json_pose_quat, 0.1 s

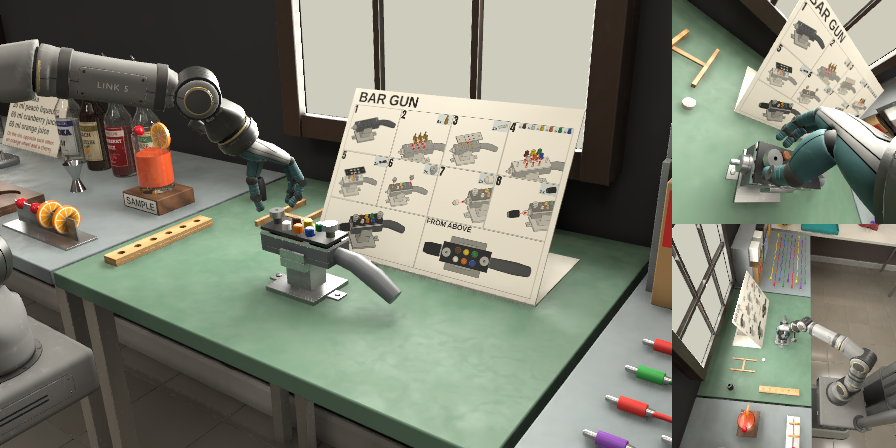R 441 -257 916, 0 0 -100, 89 -46 0, 37, tips 12 14 105, 20 64 105, 5 64 106. Base. Camera -295 -983 1284, 72 59 -37, 62 -78 -5
{"arm": {"position": [0.441, -0.257, 0.916], "rotation": [0.000, 0.855, 0.519, 0.000], "gripper": 0.037, "thumb": [0.012, 0.014, 0.105], "index": [0.020, 0.064, 0.105], "middle": [0.005, 0.064, 0.106]}, "base": [0.000, 0.000, 0.000]}

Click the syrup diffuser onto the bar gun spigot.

{"arm": {"position": [0.468, -0.224, 0.907], "rotation": [-0.007, 0.821, 0.570, -0.003], "gripper": 0.040, "thumb": [0.012, 0.012, 0.105], "index": [0.020, 0.066, 0.105], "middle": [0.005, 0.066, 0.106]}}
